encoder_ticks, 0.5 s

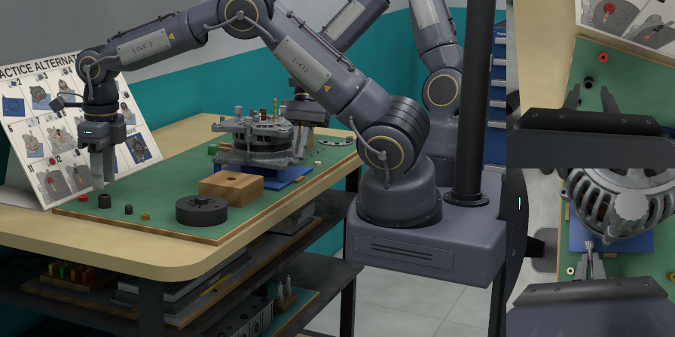R joints 10 28 14 118 6 37 -96, 382 -94 41, -5 50 -87, 100 9 0, 8. L joints 3 46 -16 62 -9 68 1, 590 348 67, 0 0 -100, 20 -98 0, 38. Torso joints 498. Base. Camera -387 1596 547, 44 -85 -28, -89 -46 1
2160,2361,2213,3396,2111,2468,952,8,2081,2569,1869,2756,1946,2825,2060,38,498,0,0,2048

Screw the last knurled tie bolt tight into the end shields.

2209,2276,2202,3301,2109,2638,945,0,2081,2570,1869,2754,1946,2826,2060,38,498,0,0,2048
